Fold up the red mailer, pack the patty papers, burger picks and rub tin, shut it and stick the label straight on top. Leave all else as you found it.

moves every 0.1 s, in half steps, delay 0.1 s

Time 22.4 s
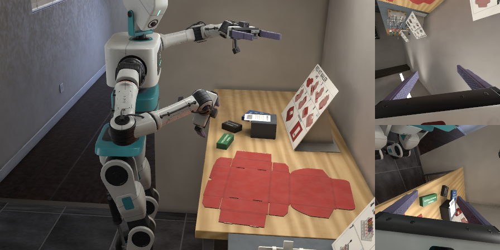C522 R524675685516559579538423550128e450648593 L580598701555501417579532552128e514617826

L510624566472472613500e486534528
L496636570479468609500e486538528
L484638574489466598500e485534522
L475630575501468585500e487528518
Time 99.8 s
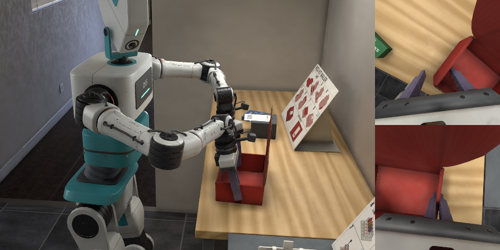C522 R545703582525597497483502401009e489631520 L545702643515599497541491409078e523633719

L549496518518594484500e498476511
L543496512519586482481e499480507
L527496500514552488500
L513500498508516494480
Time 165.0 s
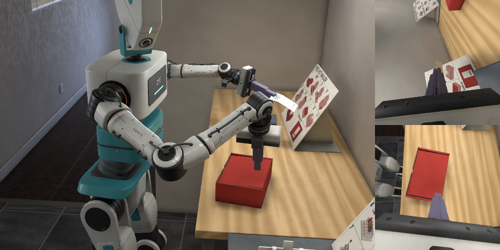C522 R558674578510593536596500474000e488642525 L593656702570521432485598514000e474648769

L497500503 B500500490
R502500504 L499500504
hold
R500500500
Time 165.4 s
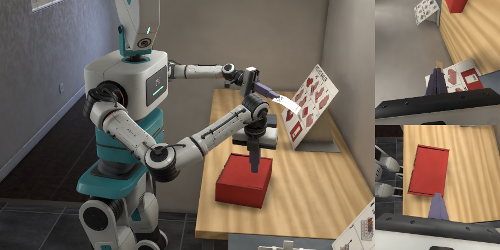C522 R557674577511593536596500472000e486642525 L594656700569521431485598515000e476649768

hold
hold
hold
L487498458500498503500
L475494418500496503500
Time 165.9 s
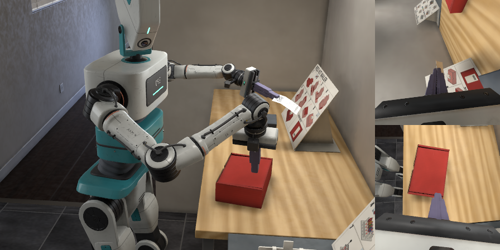C522 R557674577511593536596500472000e486642525 L593656697569521431484598514000e476647769

L475494423500498503500
L484496450
L489498465500498503500
L489498465
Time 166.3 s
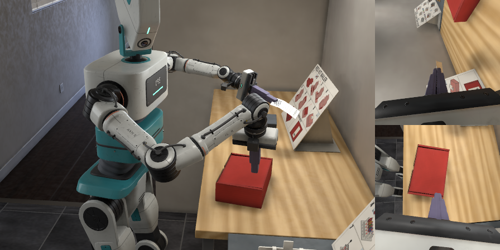C522 R556674577511593536596500472000e486642525 L589655684570523433482597514000e480635772

L487498461e520478499
L488496459499500501500e515502498
L487496455e518516495
L484496450500498503500
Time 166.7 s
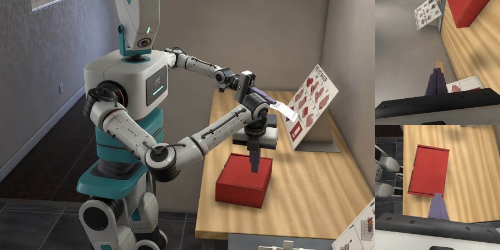C522 R556674577511593536596500472000e486642525 L586655674570523433482597514000e484634771

L483496447
L485494448500498503500
L485496448497498503500
L483496447499498501500
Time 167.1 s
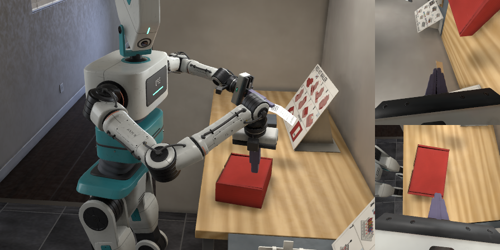C522 R556674576511593536596500472000e486642525 L582654663571524434479597513000e490640768

L483496444500498503500e535566467
L479496432500498503500
L471496411499498504500
L469494398499498504500
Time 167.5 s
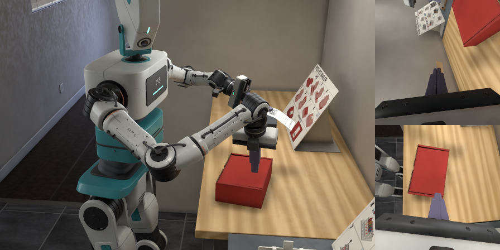C522 R556674577511593536596500472000e486642525 L578653648572526436477596513000e500659756

L467492394500498506500
L463504398502496504500e560574376
L458524407500496503500e532562383
L454544420499496504500e497562405
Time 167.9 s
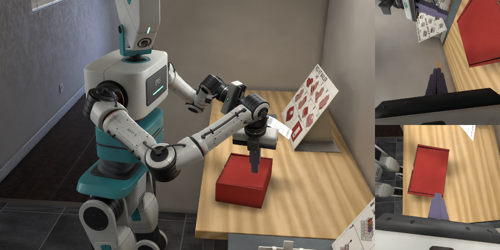C522 R556674576511593536596500472000e486642525 L569654625573528438474596512000e512677729

L449562434500496506500e470560429
L439566445500496506500e452554443
L427558449499496504500e447550446
L417544451499496504500e445544442
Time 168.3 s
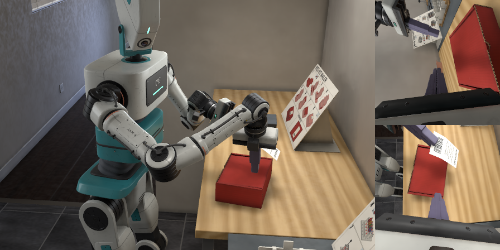C522 R556674576511593536596500472000e486642525 L556667612574530440470595511000e503689715

L410532453500498506500
L432518465499498504500
L470508486
hold
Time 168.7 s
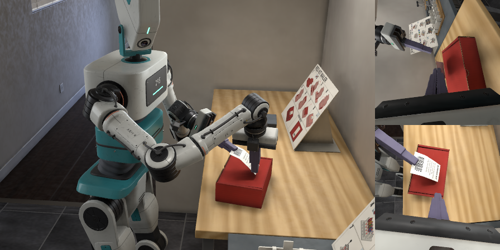C522 R556674576511593536596500472000e486642525 L542672605574532441467594509000e494695705

hold
hold
hold
R507512539496500502500 L500516500
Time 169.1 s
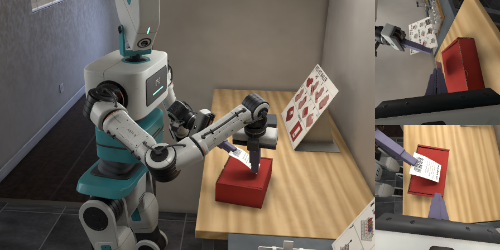C522 R556674576511593536596500472000e486642525 L542672605574532441467594509000e494695705

R513524577489500503500 L500532500
R517530594486500503500 L500540503e488500525
R517532588489502503500 L499540501e491498524
R515542573492502503500 L499540499e488498522
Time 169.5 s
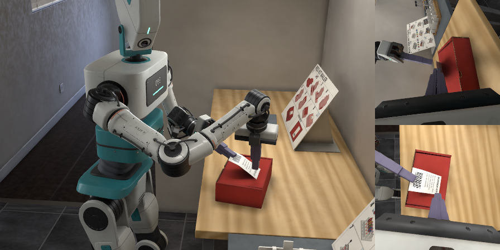C522 R560680595508596528596500472000e496643536 L542680605574532441467594509000e491695710

R511552556493500502500 L499536499e488498519
R506548529 L500522500
R502534510 L500508500
R500518500
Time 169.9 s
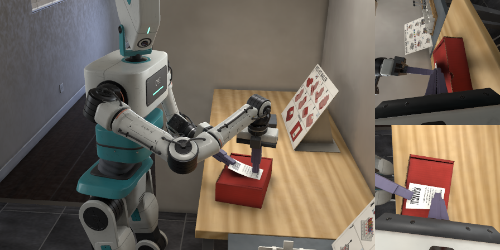C522 R561689602507597525596500472000e499646542 L542685605574532441467594509000e490695713

hold
hold
L499500499500500500514
hold
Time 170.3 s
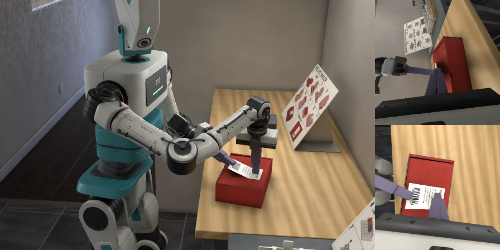C522 R561689602507597525596500472000e499646542 L542685605574532441467594510000e489695713

hold
hold
hold
hold
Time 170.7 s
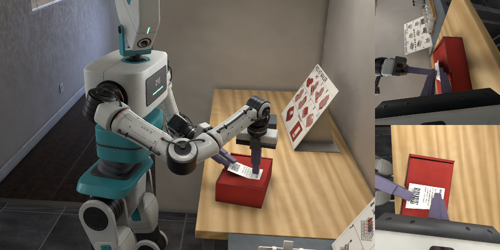C522 R561689603507597525596500472000e499646542 L542685605574532441468594510014e489695713

L492498512501512501500
L479496535501534501500
L477494558500546500500e551408661
L483490569499548499500
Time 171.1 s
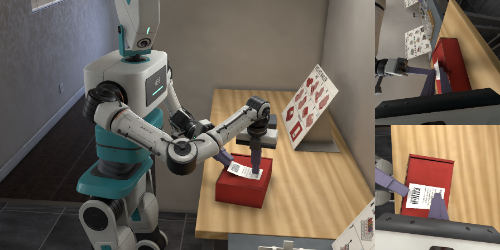C522 R561689603507597525596500472000e499646542 L538684612561532427470594517014e496685733

L498486577499542501500
L511478586499534501500
R490502502 L521472587500524500529
R473490505 L529472578500514500500
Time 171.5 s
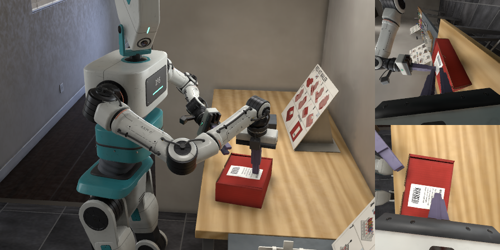C522 R561689603507597525596500472000e499646542 L540680630540532414475594524014e499651761

R465486509500500500500 L531478564500506500540
R472494507 L526484548500502500540
R478508507 L523488540499502499527
R480512507 L523490534499502499500
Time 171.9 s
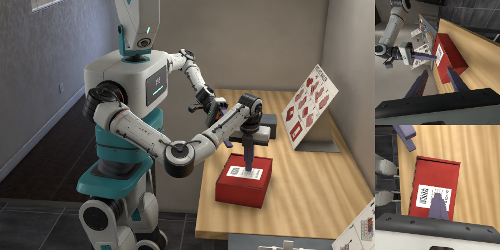C522 R554688604508597525596500472000e496648540 L546676642537532413476594524071e495632768

R487508505 L511494521500502500500
hold
hold
R500500500 Le494512500
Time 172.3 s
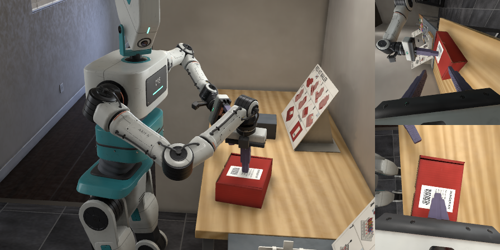C522 R553689605508597525596500471000e496649539 L547675645536532412476594524071e495628769

hold
hold
Le497506500
hold
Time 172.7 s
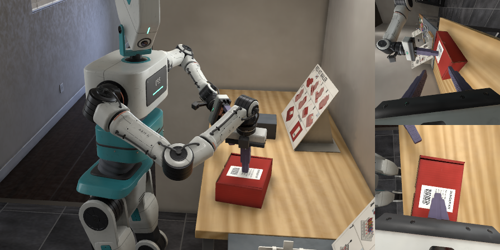C522 R553689605507597525596500472000e496649539 L547675645536532412476594524071e494630769

Le494510500
hold
Le494510500
hold
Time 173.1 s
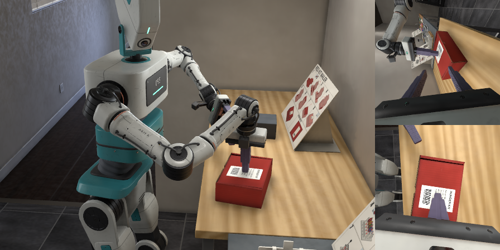C522 R553689605507597525596500472000e496649539 L547675645536532412476594524071e493632769

Le494510500
Le492514500
Le487520502
Le487524499
